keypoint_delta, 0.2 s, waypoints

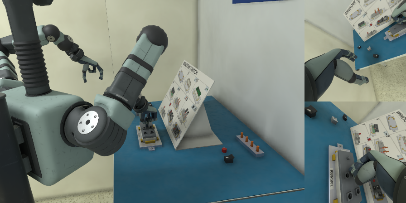R -44 469 973, 1 100 4, 60 -4 80, 0, tips 17 36 68, 16 33 102, 5 37 63, -8 34 56. L -295 289 1131, 0 100 0, -83 0 -55, 64, tips 12 -1 105, 20 -77 105, 5 -77 105, -8 -33 56. Base. Camera 517, -2 35 94, 100 6 0

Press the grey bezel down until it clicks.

R496520499499500492499501492t500501500i498511504m500500500r500500500 L501500501496500498503500503t500500500i500500500m500500500r500500500 B500500500
